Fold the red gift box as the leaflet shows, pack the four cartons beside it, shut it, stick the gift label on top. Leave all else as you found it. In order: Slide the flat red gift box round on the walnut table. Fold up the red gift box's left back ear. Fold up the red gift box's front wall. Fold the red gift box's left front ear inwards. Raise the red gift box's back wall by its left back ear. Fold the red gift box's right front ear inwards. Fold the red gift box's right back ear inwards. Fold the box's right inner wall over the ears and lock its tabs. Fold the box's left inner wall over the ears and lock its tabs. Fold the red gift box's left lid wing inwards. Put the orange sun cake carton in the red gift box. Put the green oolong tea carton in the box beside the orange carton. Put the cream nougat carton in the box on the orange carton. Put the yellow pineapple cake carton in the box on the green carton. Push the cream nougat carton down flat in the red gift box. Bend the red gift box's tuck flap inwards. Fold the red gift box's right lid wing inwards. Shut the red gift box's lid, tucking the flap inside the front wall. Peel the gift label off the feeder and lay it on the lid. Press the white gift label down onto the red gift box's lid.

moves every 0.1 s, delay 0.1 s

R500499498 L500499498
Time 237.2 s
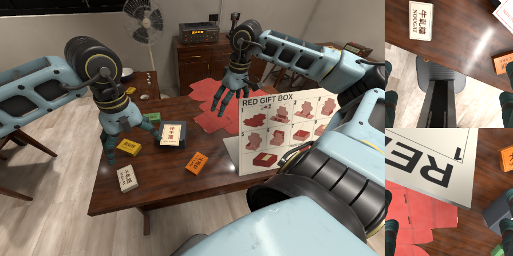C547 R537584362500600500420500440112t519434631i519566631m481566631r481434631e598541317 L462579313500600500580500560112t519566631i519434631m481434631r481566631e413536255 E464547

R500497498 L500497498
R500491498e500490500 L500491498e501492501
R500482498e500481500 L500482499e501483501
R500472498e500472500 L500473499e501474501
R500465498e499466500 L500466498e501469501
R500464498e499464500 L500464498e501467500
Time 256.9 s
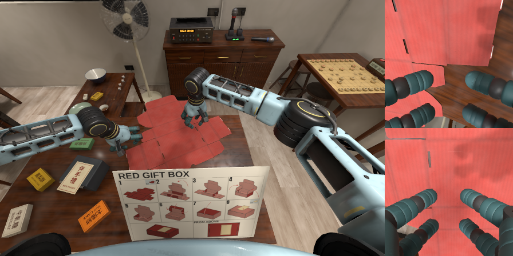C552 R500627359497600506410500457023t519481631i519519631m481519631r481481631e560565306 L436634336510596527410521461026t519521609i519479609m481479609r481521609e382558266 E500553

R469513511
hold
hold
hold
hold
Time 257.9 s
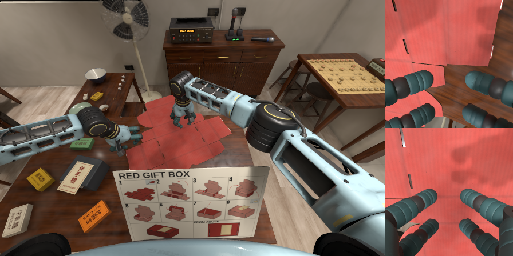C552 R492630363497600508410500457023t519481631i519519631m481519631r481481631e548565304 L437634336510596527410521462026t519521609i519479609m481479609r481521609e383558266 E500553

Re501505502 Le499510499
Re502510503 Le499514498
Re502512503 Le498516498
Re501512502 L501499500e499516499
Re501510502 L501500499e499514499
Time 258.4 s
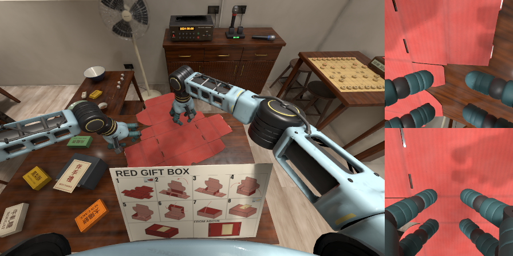C552 R492623363497600508410500457023t519481631i519519631m481519631r481481631e549562305 L437627336510596527410521462026t519521609i519479609m481479609r481521609e382556265 E500553

R502500498 Le500511500
hold
hold
hold
R515504497500500503500 L501508513503500501500
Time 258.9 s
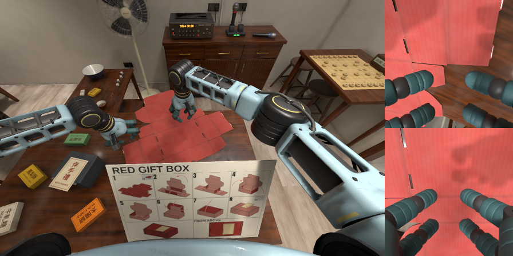C552 R492620363497600508410500457023t519481631i519519631m481519631r481481631e550561306 L437624336510596527410521461026t519521609i519479609m481479609r481521609e381555265 E500553

R530509494501499506500 L501517527507500502500
R547514492502499509500 L501526541510500503500
R557517490502499510500 L502531549513500504500
R562519488502499511500 L502534550514501504500
R562520487501498511500 L501536546513501504500
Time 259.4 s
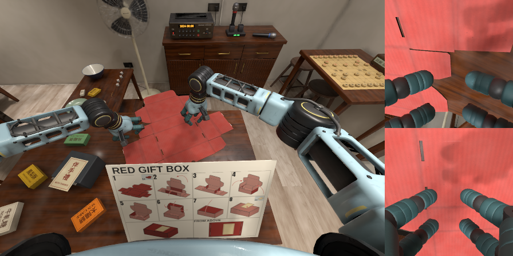C552 R508625360486598510411492456023t519481631i519519631m481519631r481481631e574567304 L436633351507592538409522464026t519521609i519479609m481479609r481521609e386560273 E500553

R562520487501498511500 L502537533510501503500e519518521
R562520488501498511500 L503536518e516515516
R559521489501498511500 L503530507504500501500
R553524490501498510500 L503524501
R537528493501499507500 L502514499
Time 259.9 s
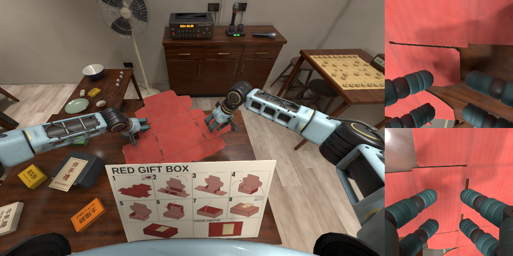C552 R531634356471595512414480453023t519481631i519519631m481519631r481481631e598572293 L437647360505589546408522467026t519521609i519479609m481479609r481521609e392566279 E500553

R520531496e510509489
R507528499
R501522500
R499513500
Lt500502502
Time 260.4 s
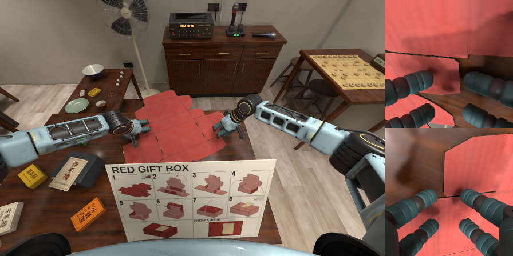C552 R536643356468594512415477452022t519481631i519519631m481519631r481481631e600575290 L437648361505589546408522467024t519520608i519479609m481479609r481521609e392566280 E500553

hold
R499503499500500501500 Lt500502503
Rt500498501
Lt500503503
L501503499t500503503
Rt500497501e499495503
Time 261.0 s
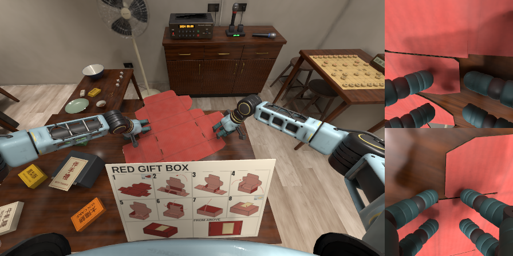C552 R536643357468594512415477452022t518482630i519519631m481519631r481481631e600575291 L437648361505589546408522467024t518520608i519479609m481479609r481521609e392567280 E500553

Re500484507
Re500474511 Lt500503503
R499503499e499468513
Rt501497502e496465515 Lt500504503
Re494465514
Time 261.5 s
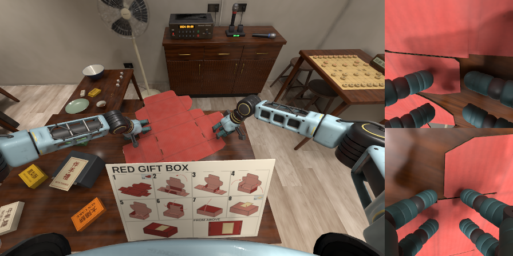C552 R536644357468594512415477452023t518481630i519519631m481519631r481481631e599566295 L437648361505589546408522467025t518520609i519479609m481479609r481521609e392567281 E500553

Re491465514
Re488465513
Re486469512
hold
hold
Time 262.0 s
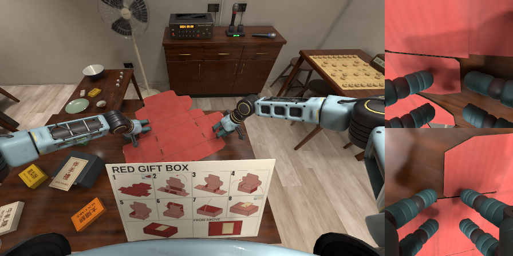C552 R536644357468594512415477452023t519481631i519519631m481519631r481481631e596553300 L437648361505589546408522467025t518521609i519479609m481479609r481521609e393567281 E500553

Rt500497501 Lt501504503
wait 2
Rt500496502
L500504499
R496502500t500495502 L503502498t499505503
R493500501 L506501497
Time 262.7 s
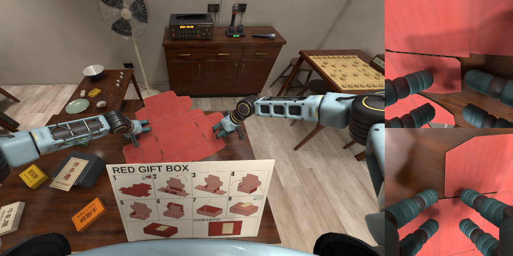C552 R536644357468594512415477452022t519481631i519519631m481519631r481481631e595552300 L437648361505589546408522467025t520521609i519479609m481479609r481521609e393567281 E500553

R490500502 L509501496t499505503
R489501503t499496501 L510501496
R491501502 L509502496t500502502
R493502501 L507502497t500501502
R497502499500502501500 L506502502500501500500t500500501
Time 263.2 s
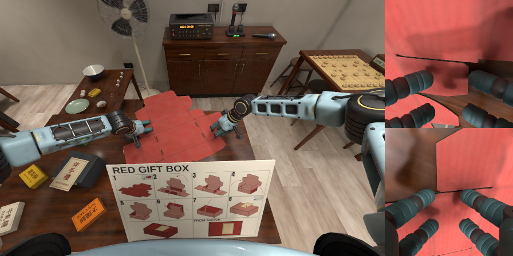C552 R533643357468594512415477453025t518478632i519519631m481519631r481481631e593552301 L440648360505589546408522467028t518524610i519479609m481479609r481521609e393567281 E500553

R500502496500504501500t500499500 L506502508500504500500t500499501
R503502494500507501500t500500499 L507502516501507500500
R504502491500509500500t500501499 L508502522501509499500
R505502490500510500500t500502499e509498495 L510502526501510499500t500499500
R505501489500512500500t501502500e512501493 L512501528501511499500
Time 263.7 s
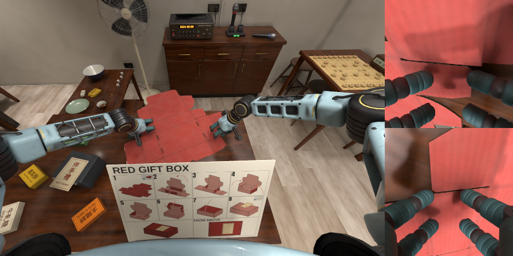C552 R533644356469594515412477459026t518477631i519519631m481519631r481481631e594551300 L442648365508589545406522474027t518523610i519479609m481479609r481521609e397568284 E500553

R505501488500513501500t501503500e512504493 L514501530501512500500e522503520
R504501488499513501500t501503500e511502493 L515501531501513500500t501499501
R503501488499513501500t501504500e509502494 L516501531501514500500
R502501489499513501500 L516501529501513499500
R501501490500512500500t500504500 L516501528501512499500
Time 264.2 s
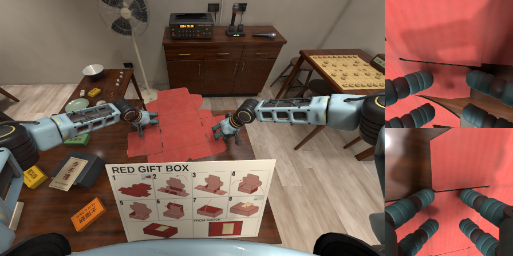C552 R535643352472594520406477475025t519479631i519519631m481519631r481481631e599550297 L447647376515589543403521490026t519522609i519479609m481479609r481521609e405568292 E500553

R500501491500512500500 L515501526501511499500
R500501491500510500500t500504499e504503496 L514501522501510500500t500499500
R500501492500508501500 L512501518501508500500
R502498492500505501500 L506498514t499499500
R503493493500503501500 L500492509
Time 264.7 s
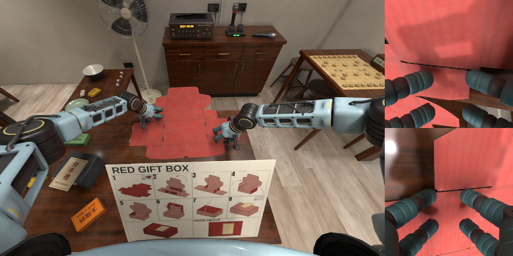C552 R536643349475594524403477488023t519481631i519519631m481519631r481481631e601551296 L452648386521589540402522504026t520521609i519479609m481479609r481521609e415571297 E500553

R501481496500502500500 L496479503
R495471500499501498500t500499500 L492465494499500499500
R480471511497501495500t500498500 L487457477497500499500
R463479523495501492500 L481456463494500499500t500501500
R450486532493502490500 L478461456492501500500
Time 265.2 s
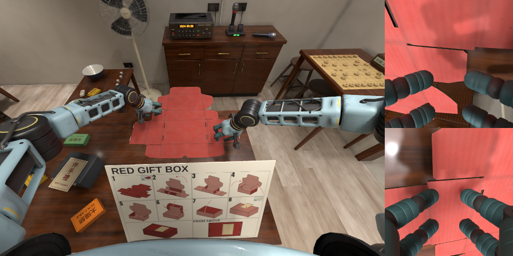C552 R534636350478595523403479491022t519481631i519519631m481519631r481481631e597547298 L449637384522589539403522505025t519520610i519479609m481479609r481521609e406565293 E500553

R443491536493502489500e421505533 L479468457492501500500e464479477
R441492537493502489500 L485478469493501500500
R442492536493502489500
R446492533494502490500
R453494528495502491500
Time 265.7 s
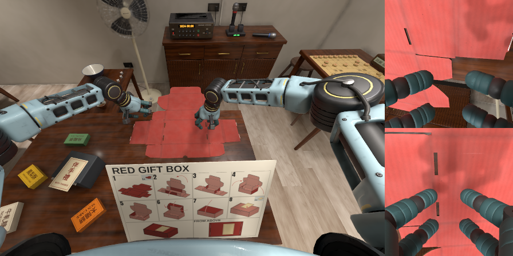C552 R513632364493599512400494495022t519481631i519519631m481519631r481481631e565551308 L443627371523592532403523503026t519521610i519479609m481479609r481521609e397559287 E500553

R468496517497501494500 L501499498
R483497507 L501499498500500500500
hold
hold
hold
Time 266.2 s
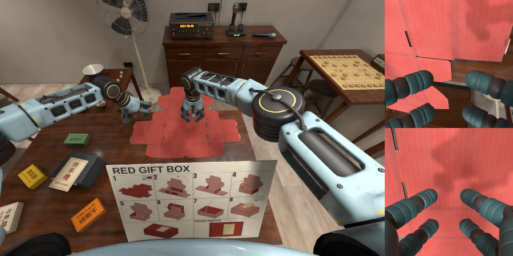C552 R503631370500600508400500496022t519481631i519519631m481519631r481481631e547556305 L444627370523592531403523503026t519521610i519479609m481479609r481521609e397559287 E500553

hold
hold
hold
R502499497
hold
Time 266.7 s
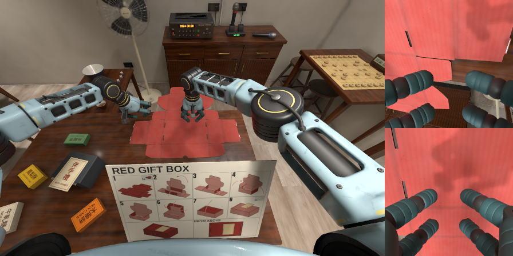C552 R502631370500600509400500496022t519481631i519519631m481519631r481481631e547556305 L443627370523592531403523503026t519521610i519479609m481479609r481521609e397559286 E500553

hold
hold
hold
R501509498 L504508512508502497500
R501520497501501500500 L508518527516504494500
R500528497502501500500 L512528542524505491500
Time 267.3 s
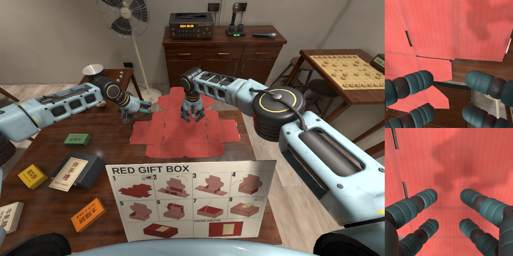C552 R503632370500600509400500496022t519481631i519519631m481519631r481481631e547558305 L444628373524591534403524505026t519521610i519479609m481479609r481521609e398561287 E500553

R500530496503500500500 L513533548528506490500
R501526497504500500500 L512535542526505491500
R501521497504500501500 L510535531521504493500
R502513497 L508530518514501496500
L506524508
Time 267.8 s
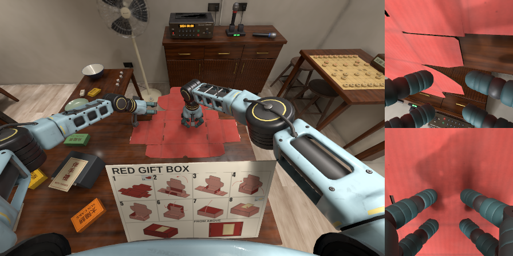C552 R502643370500599513400500496022t519481631i519519631m481519631r481481631e546563304 L449641389538573557408532521026t519521610i519479609m481479609r481521609e407574289 E500553

R501502498501500500500
R501500498 L502507499
hold
hold
hold
